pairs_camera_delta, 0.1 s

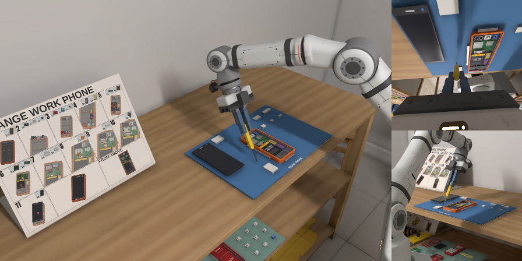R 154 -7 1161, 35 92 20, 72 -40 57, 13. Camera 775, 0 -82 -58

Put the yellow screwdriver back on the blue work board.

position x=-4 y=+3 z=+6 rotation rx=+0.0 ry=+0.1 rz=+0.0 grip=-2
